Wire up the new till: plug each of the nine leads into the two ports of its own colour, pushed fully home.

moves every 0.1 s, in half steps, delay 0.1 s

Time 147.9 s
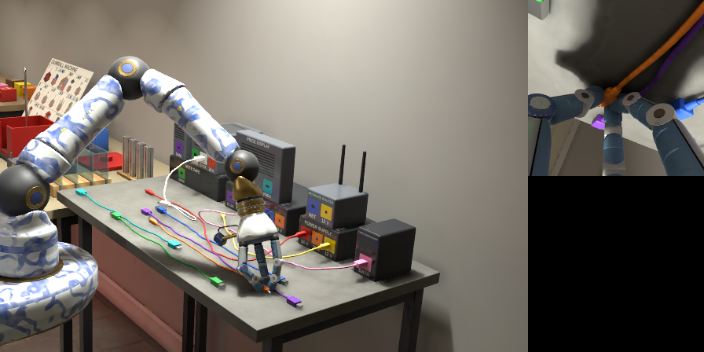C517 R511663596527588460582500557003t500480644i501501645m493500648e429568650

R501484502t500525486i467481466m541480460
R500494500
hold
hold
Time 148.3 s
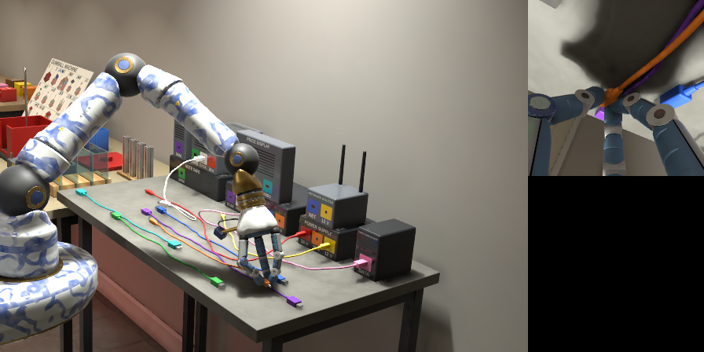C517 R512660596528588460582500557004t500480645i502501646m493501649e428567650

R501488502500496500500
R502474506500490500500
R503468509500480500500
R505466515500472500500
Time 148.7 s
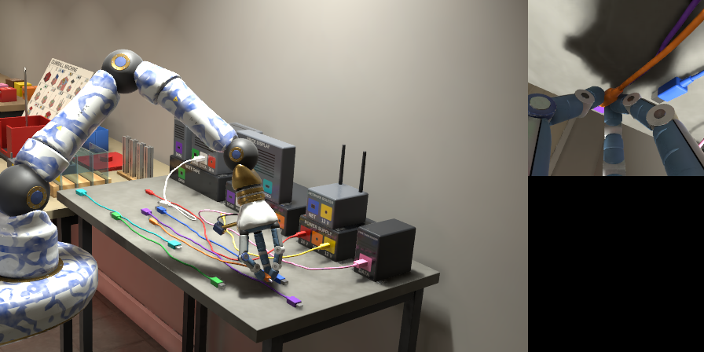C517 R512655597531588462577500563004t500480645i502501646m493501649e425563647

R505466520500468500500
R504468522500464500500
R505474526500462500500
R504480530499464498500t500527484i466480463m543479456
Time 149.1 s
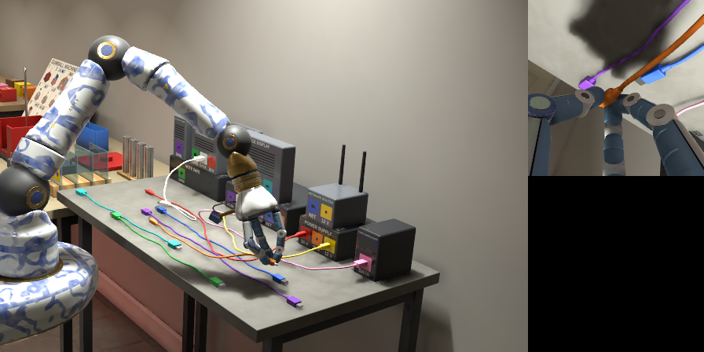C517 R513649602539588472558500581004t500480645i502501646m493501649e419555640

R503486533499464498500t500526486i467481466m541480460
R503492537500462500500
R504496537500462500500
R503500539502462499500
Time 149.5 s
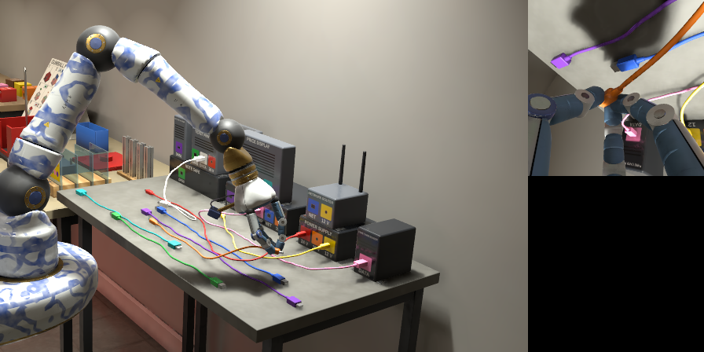C517 R514647610546587483533501594004t500479645i502501646m493501649e416551633

R502502542502464499500
R504502541500464500500t500528484i466480463m543479456
R504502541500462500500t500527484m543479457
R508502540500462500500t500526485i467481466m541480460
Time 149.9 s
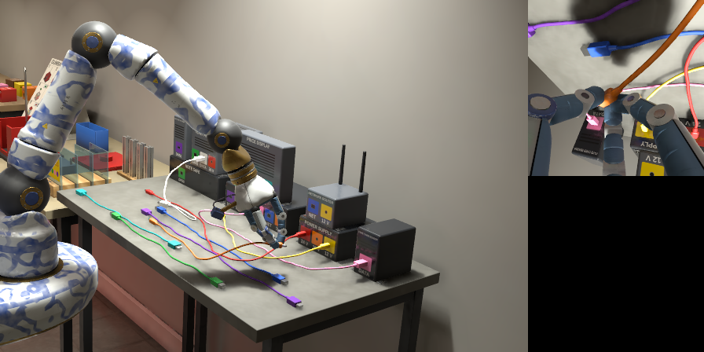C517 R515648620548588496506501600004t500479645i502501646m493501649e416548626

R510502539500462500500t500528484i466480463m543479456
R511502538500462500500t500526485i467481466m541480460
R515500537502464499500t500528484i466480463m543479456
R519498536502464499500t500531480i463479456m545477449
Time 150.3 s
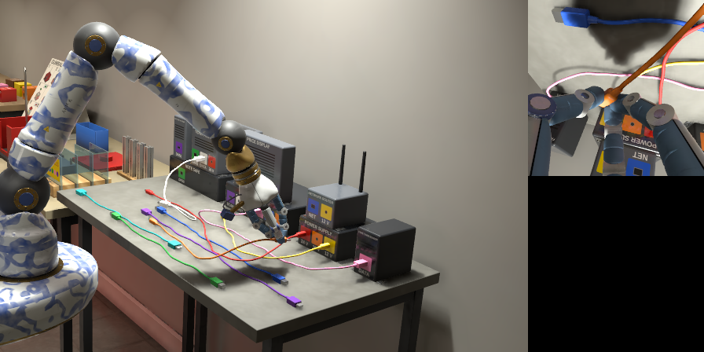C517 R518649629547588510478501598004t500479645i502501646m493501649e419549620

R521498535500462500500t500534477i460477450m547476442e525510487
R525498534500462500500m547476443
R529500534500462500500t500529482i465479460m544478453
R532508531500464500500t500527484i466480463m543479456
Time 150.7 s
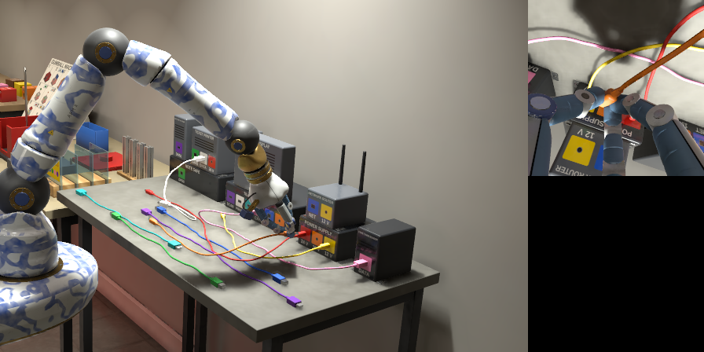C517 R523649637542588523451501587003t500480644i501501645m493500649e425552617

R532524531502470499500i466480464m543479457
R528536526502478499500t500529483i465479460m544478453
R521540518t500532479i462478453m547477445
R512534511i462478454m547477446
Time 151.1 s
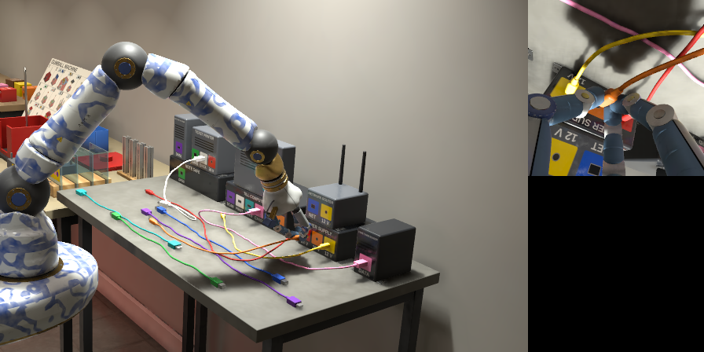C517 R529656643537588530438500578004t500480645i501501645m493500649e435558616

R506520504t500529483i465479461m544478454
Rt500525486i468481467m541480460
hold
hold
R501498502500498500500
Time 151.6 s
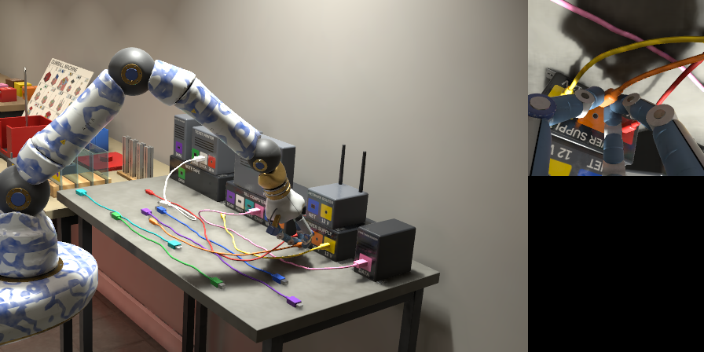C517 R530658643538588530438500578004t500480645i501501646m493500649e436560616

R504498505498492501500
R506498506496490501500
R506498506497490503500
R506496506499490503500
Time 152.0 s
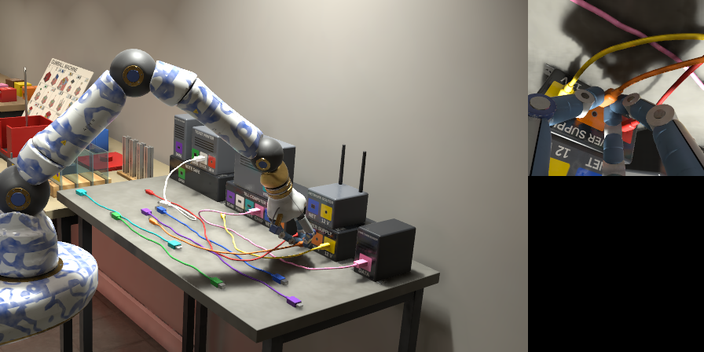C517 R531658644535588531433501575004t500480645i501501646m493500649e438561617

R506496506499490503500
R505498507499490503500
R507498508499490503500
R507496508498492501500
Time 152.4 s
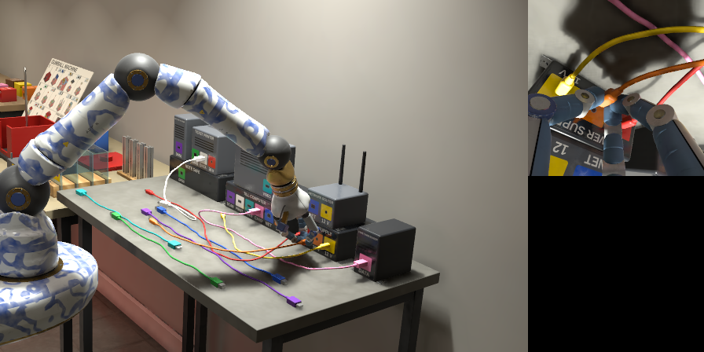C517 R532657646531589532428500569004t500480645i501501646m493500649e440563617

R507498508
R508500506500500500500
R510502505
R508502506
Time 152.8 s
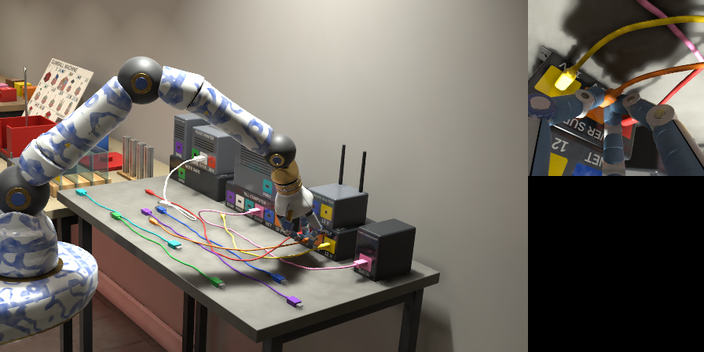C517 R533657647530590532426500568004t500480645i501501646m493500649e441565617

R509500507
R508500506
R510500505t500527484i466480463m543479456
R510498505
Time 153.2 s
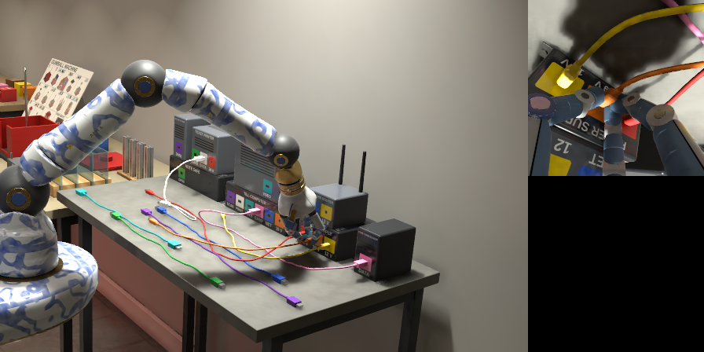C517 R535658649530590532426500568004t500480645i501501646m493501649e443566618

R511498507t500530481i463478456m545477449
R500500500t500533478i460477450m547476442
hold
hold
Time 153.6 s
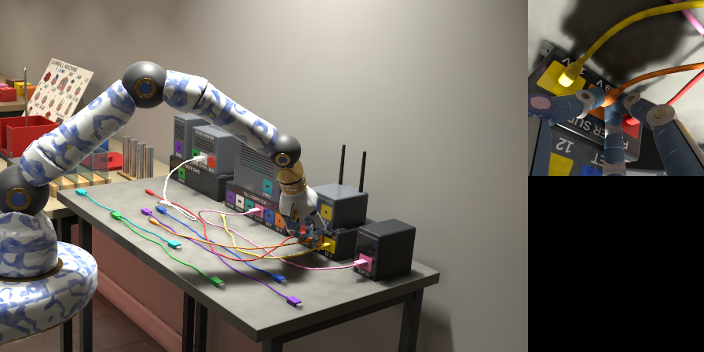C517 R535657649530590532426500568003t500480644i501501646m493501649e443566618

hold
R502500499
hold
R504500501t500534476i460476447m548475439
R508500504
R509500507
R512500509
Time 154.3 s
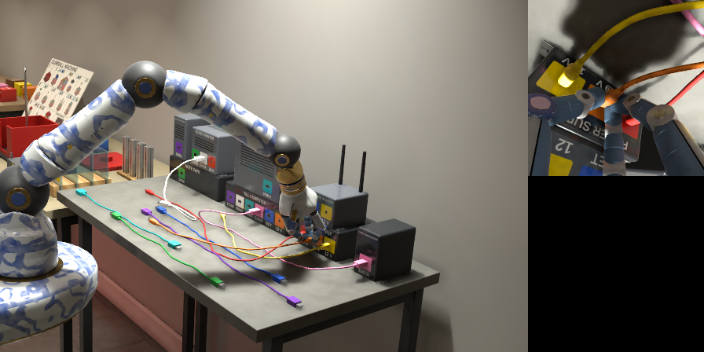C517 R535658649530590532426500568003t500481644i501502646m493501649e443567618

R513500508
R514500510
hold
hold
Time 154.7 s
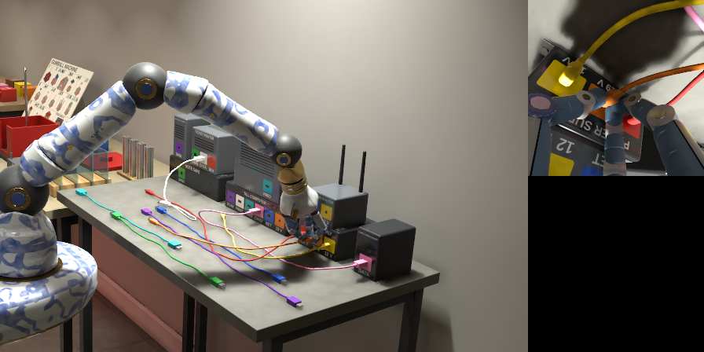C517 R536657650529590532427500568003t500482643i502502646m493502649e443567619

R510500505t500533478
R505500502
R504500501
R504500501
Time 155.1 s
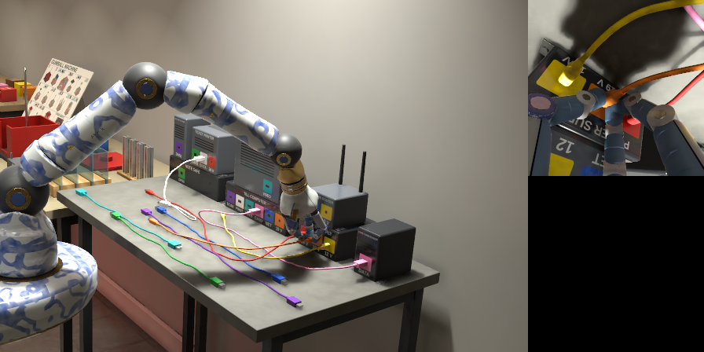C517 R536658650529590532426500568003t500481643i501502646m493501649e443567619

Rm548475438
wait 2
R508500504
R510500505503498497500
R513502506506492492500
R513502506507490489500
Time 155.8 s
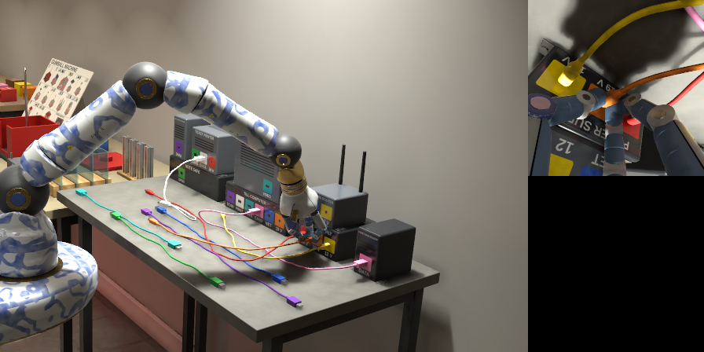C517 R536658650530589534425500567003t500482643i501503646m493502649e443567617

R515502512506506492500
R514500514503520497500
R515500514501506497500i459475446
R517500511499488498500
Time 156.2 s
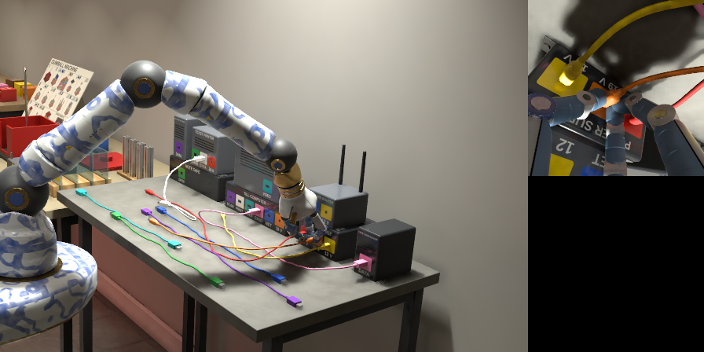C517 R536658650535587535429501570003t500482643i503502646m495502649e443566617

R517500511500492500500
R515500512500502500500
R515500514
R515500512
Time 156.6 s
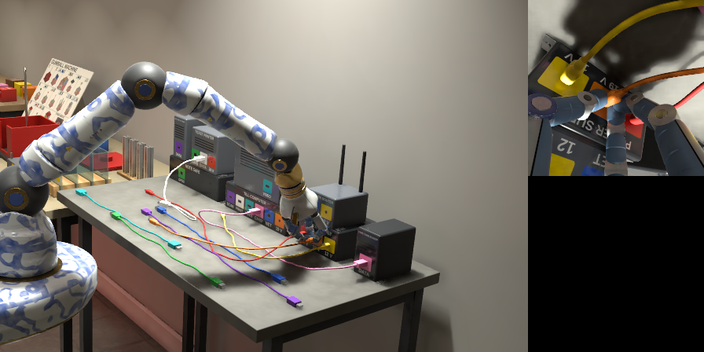C517 R537658650534587536426501567003t500483643i503503646m495503649e443566616

R512500509498500501500i458474445
R508500504
R506500504498502501500
hold
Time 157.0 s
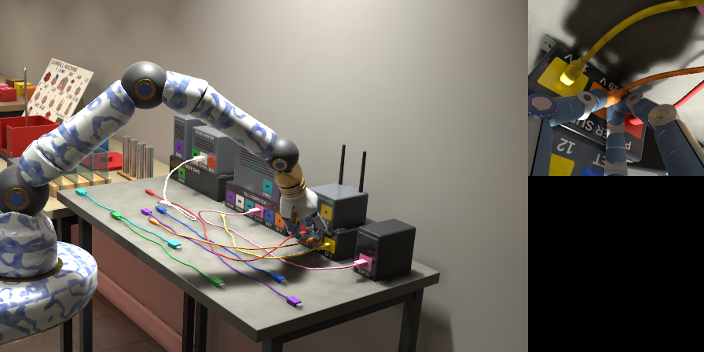C517 R537658650533587536426501567003t500483643i503503646m495503649e443566616

hold
Rt500516490i468480466m538478459
Rt500483500i499498497m509495492
Rt500479499i501499498m489507500
Rt500479498m490509500
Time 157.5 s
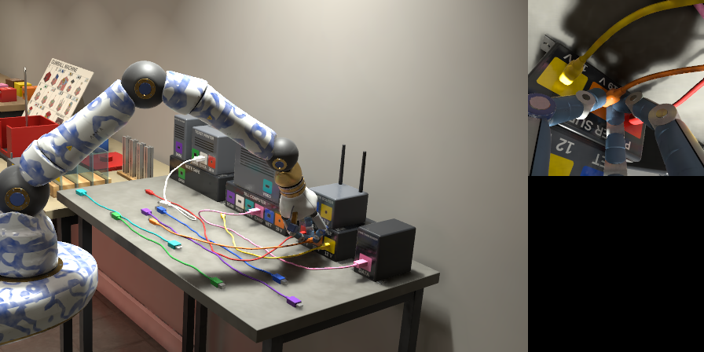C517 R536658651533587535426501568007t500476642i506502646m496502648e443566617

Rt500491500m489508500
Rt500506501m488504499
Rt500513502m490499498
Rm490494499
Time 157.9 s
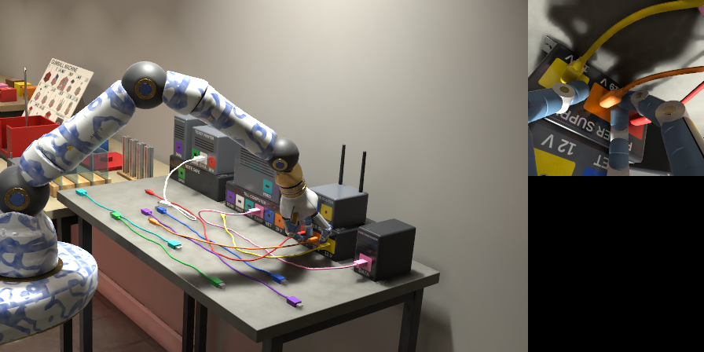C517 R537658650533587535426501568018t500467642i508506647m496507643e443566616

Rm490490503
Ri494494496m493485503
Ri494495496m499480499
R507498502t500500501i495498497m500478498
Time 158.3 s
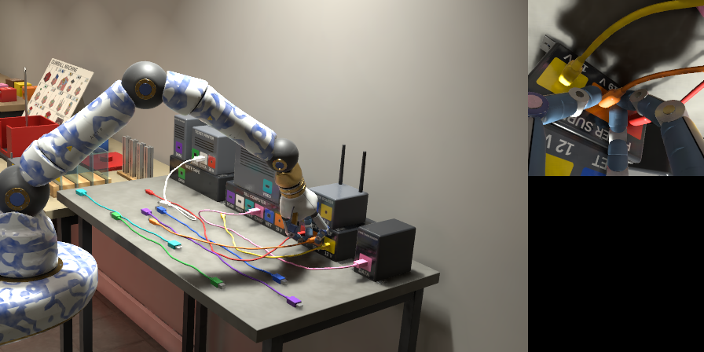C517 R536658651533587536426501567008t500476643i509503646m497503642e443566616

Rt500492505m498481499
Rt500486506m496485498
Rt500481506m494490497
Rt500481504m490498499
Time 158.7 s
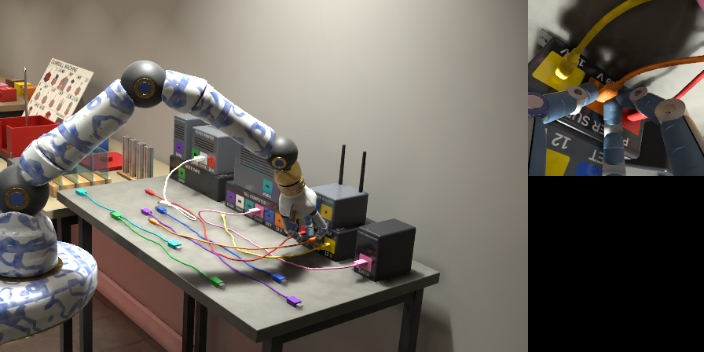C517 R536657651533588535426501567012t500471647i509504646m498497644e443566617

Rt500482502i496498498m487504500
Rt500486499m489507500
Rt500493497m491509499
Rt500507497m503501500
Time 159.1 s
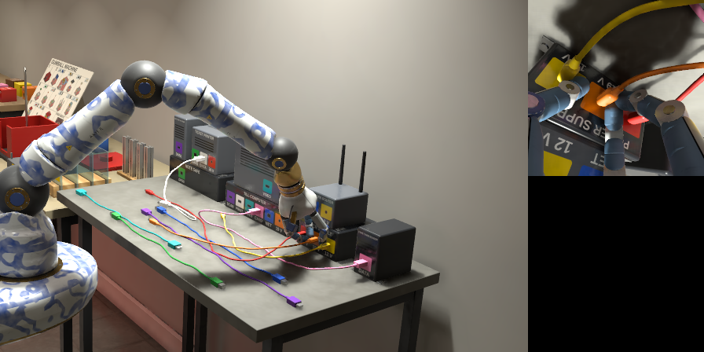C517 R536658650533588535427501568018t500463648i507504646m495502641e443566616

Rt500512497m504500503
Rt500516498i493495496m509495500
Rt500515498m508493499
Rt500505501i493496496m505492500
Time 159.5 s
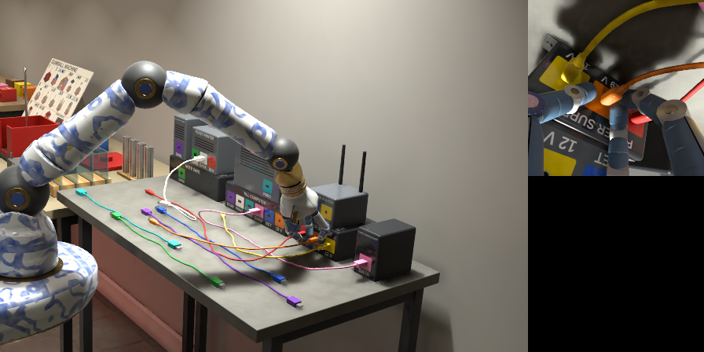C517 R537657651534587535426501568010t500476644i510505647m500503643e443566617

Rt500493502m501492499
R503500497t500483503i492498496m498492498
R497490492500502500500t500475502m494494497
R489476487500506500500t500472501m488498499
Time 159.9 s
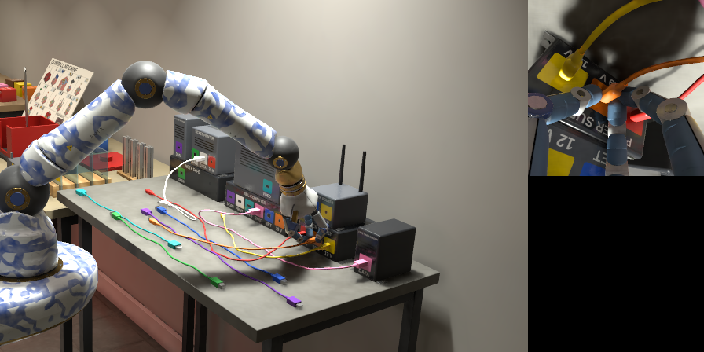C517 R537657651533588535426501568010t500474645i511504647m500501644e443566617

R485468482500516500500t500479499m487500499
R491478486500514500500t500499500i496497498m497504499
R497492497t500514500i499499499m504504500
Rt500518500i500499500m508503501
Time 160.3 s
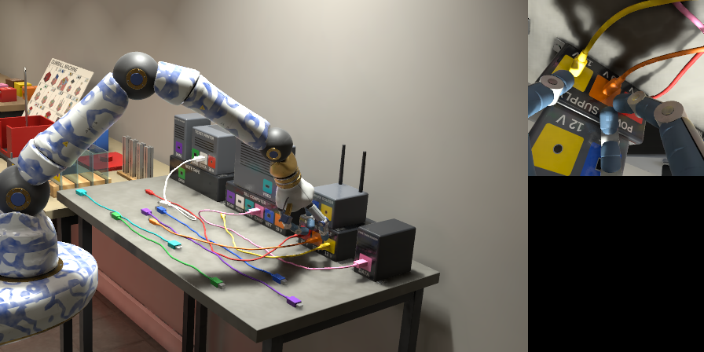C517 R535652648536587532432501574027t500451647i504502644m489500642e438562617

Rt500513500
R496492495500508500500m505501501
R492484490500520500500
R490478489500526500500t500501500m503500500
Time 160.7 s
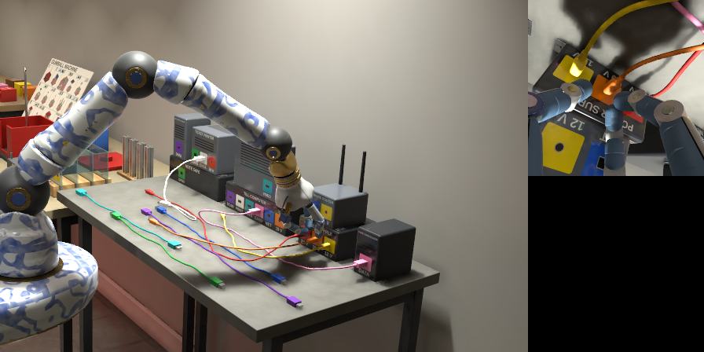C517 R534651647537587531436501577015t500467647i506503645m493502644e436560618

R488478489501526502500
R488482485501530502500
R488488479500534500500
R488492477500536500500
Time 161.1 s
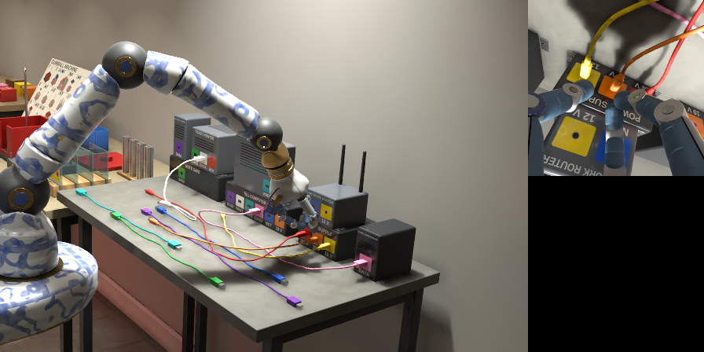C517 R532647644543588522454500589015t500468647i507503645m494502645e430556622

R487496475500538500500
R488500472500538500500
R486502473501538502500
R488504472499540503500
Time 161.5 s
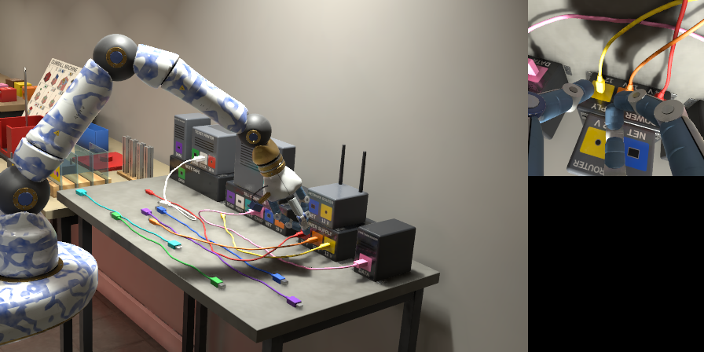C517 R529646637548587510481500598015t500468647i507503645m494502645e425554627

R486506471498540501500
R487508470500538500500
R487510469500538500500e491510541
R487512469498538501500
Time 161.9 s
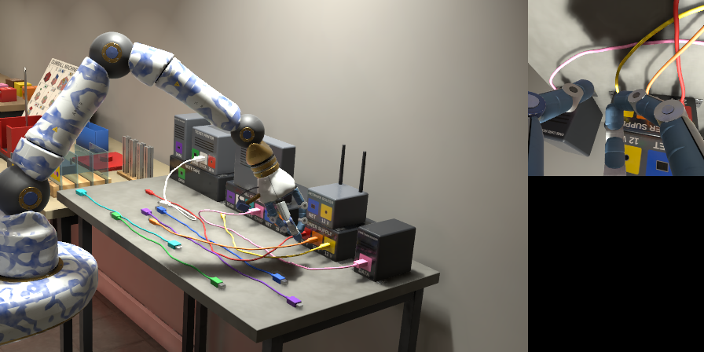C517 R526647631548588496510499599015t500468647i507503645m494502645e423555635

R486510471498538501500
R487510469500538500500
R487510470500538500500
R487510470501538502500
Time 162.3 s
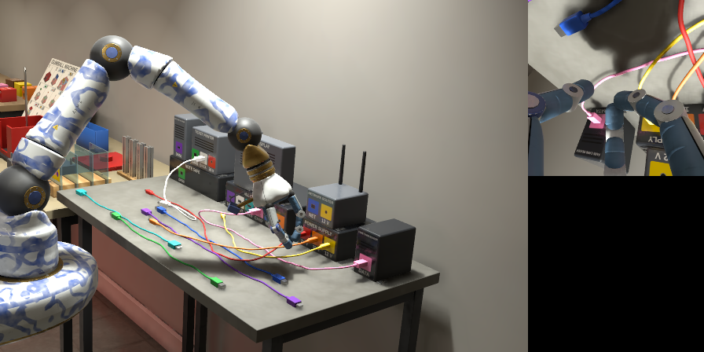C517 R523649623545587482538500593015t500468647i507503645m494502645e422558642

R487508470501538502500
R487508469498538501500
R487506469498538501500
R488504472500536500500
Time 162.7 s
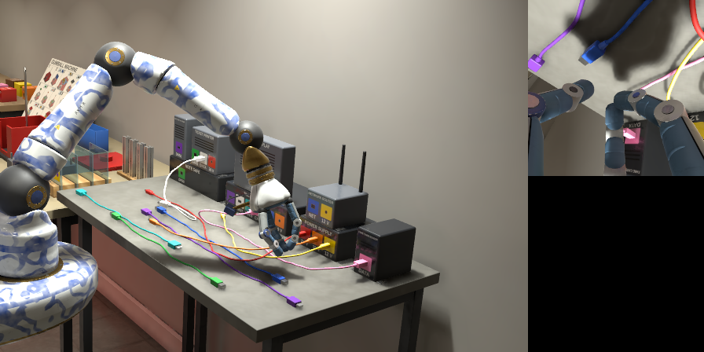C517 R520651617538588470563500578015t500468647i507503645m494502645e423563649

R491506474500530500500
R493516481498520501500
R497526491498512501500
R497520497500506500500
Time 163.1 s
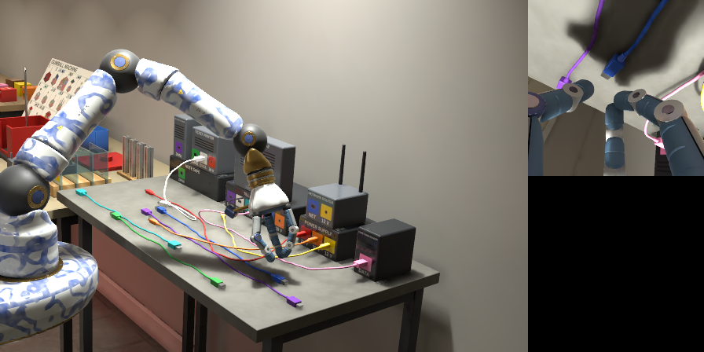C517 R518653611531587463577500564015t500468647i507503645m494502645e426567652

R497508499
hold
hold
R500502500e502506506
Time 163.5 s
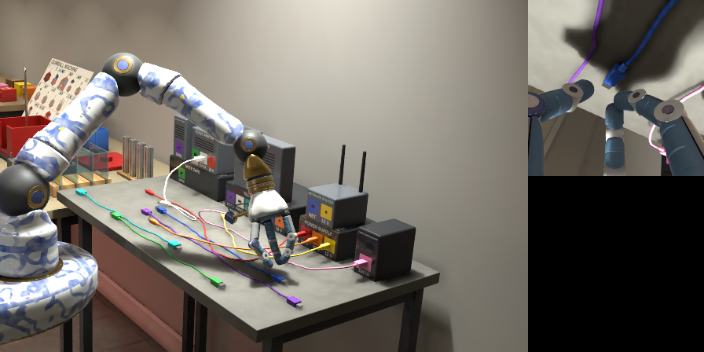C517 R518655611531587462578500563015t500468647i507503645m494502645e426567652

R503506501500502500500
R505508502
R504510501500504500500
R503510501
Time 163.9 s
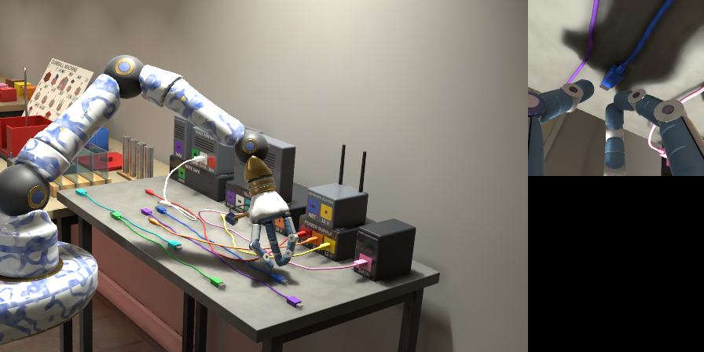C517 R519657611530587462579500562015t500468647i507503645m494502645e427569654

R504510501500502500500
R504510501500504500500
R504510501
R504510501500504500500
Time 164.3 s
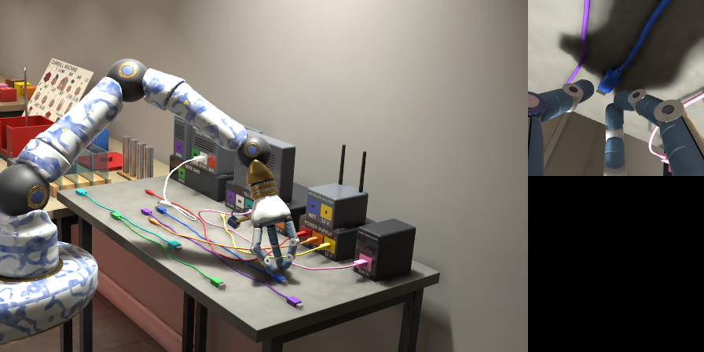C517 R519659612529587461580500560015t500468647i507503645m494502645e429571654

R503510501
R503510501
R500510500
R500510500
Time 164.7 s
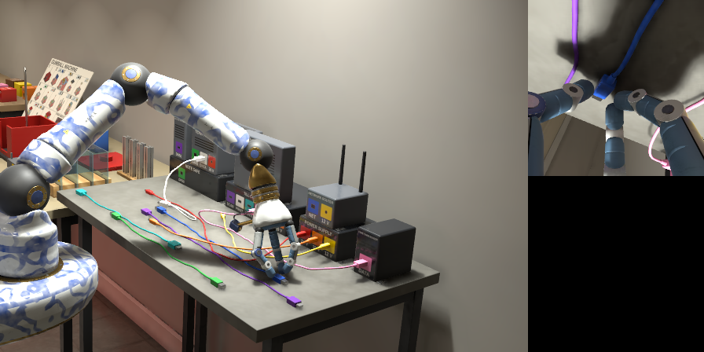C517 R520662612528587461581500558015t500468647i507503645m494502645e430573655

R500510500
R500508500
R500506500
R500506500
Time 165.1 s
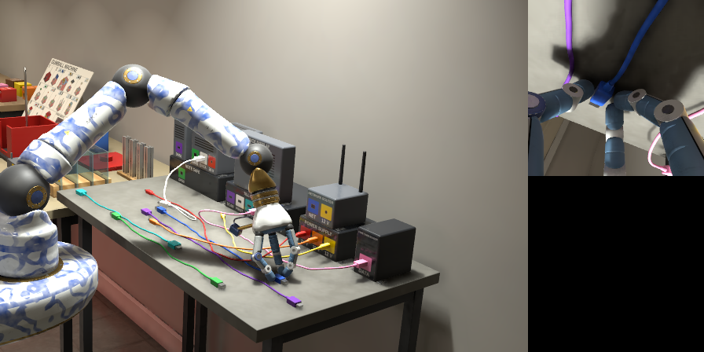C517 R520664612528587461581500559015t500468647i507503645m494502645e431574655

R500506500
R500500500t500501500
hold
Rt500502499
hold
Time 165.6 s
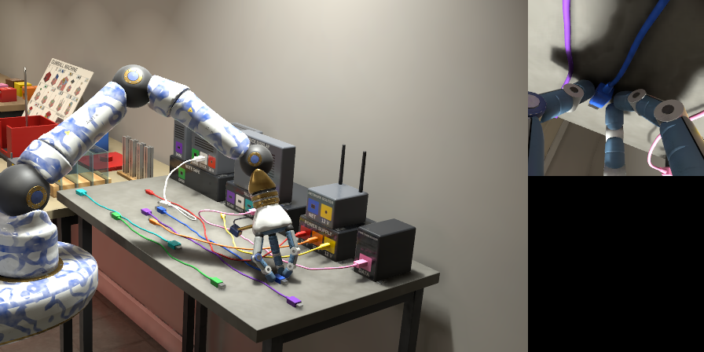C517 R520664612528587461581500559014t500468647i506503645m494502645e431574655

hold
Rt500499501
Rt500500501i501502502m500502502
Rt500503501i498500502m503500502
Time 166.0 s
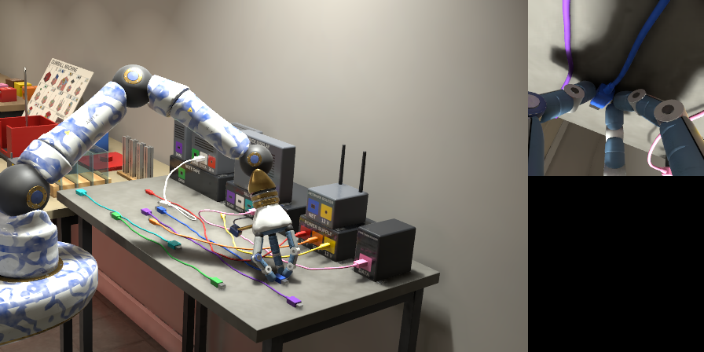C517 R520664612528587461581500559014t500469646i506502645m493502646e431574655

R500502500t500505500
R500506500t500505500i497500501
Rt500506500i498500500
Rt500512495i486493490m519491487
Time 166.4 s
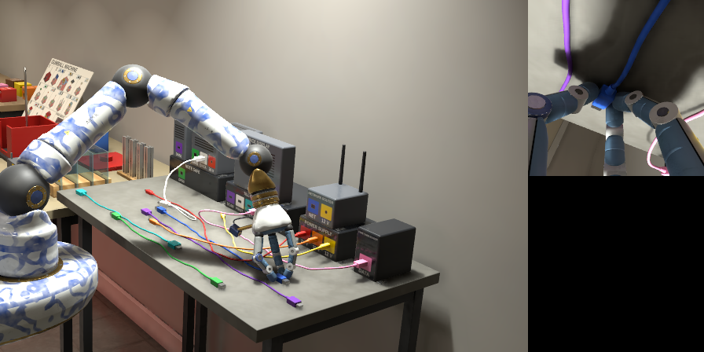C517 R520664612529587461581500559011t500473647i504502647m492503649e431574655

Rt500527486i470483471m536481467
R500504500t500538474i460477449m545476444
R496498506t500538474i460477448m545476443
R493492509t500537475
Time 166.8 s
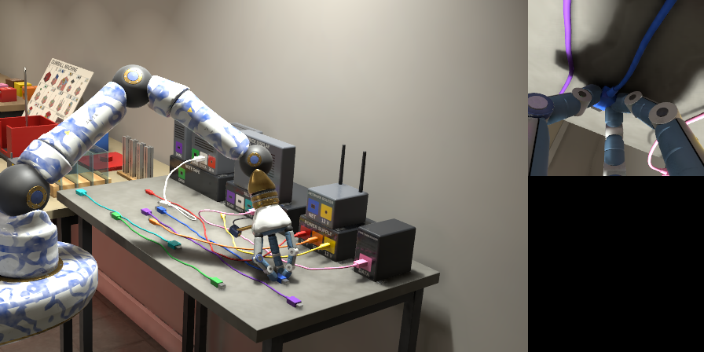C517 R519664612528587461581500559005t500477645i503502645m494501647e430574655

R489486510t500533480i463478456m543478451
R491490505t500528484i467481465m539480460
Rt500526486i468482468m537481464
hold
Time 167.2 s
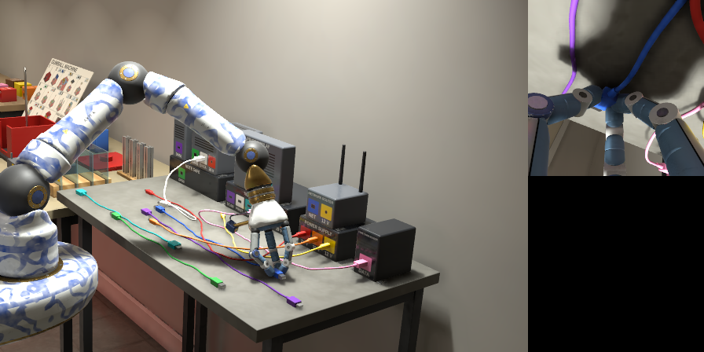C517 R518662614529587461581500559006t500477645i503502645m494502647e428572656

hold
R489488510
R479476518
R476456515501496502500
R482442509501488502500
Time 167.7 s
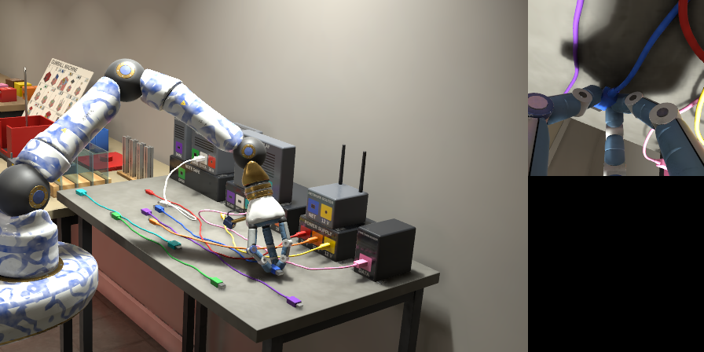C517 R515659616529587461581500559006t500477645i503502645m494502647e423568656

R488450508500478500500
R496464512500470500500
R501474515500464500500
R499480515500464500500
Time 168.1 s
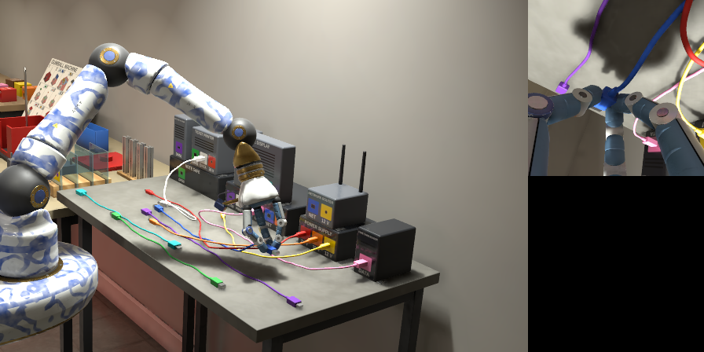C517 R513648619535588467569500573006t500477645i503502645m494502647e417559650

R497484516502464499500
R498486518502464499500
R496488518502464499500t500528484i466480465m539479460
R495488521502464499500t500531481i464479459m542478454
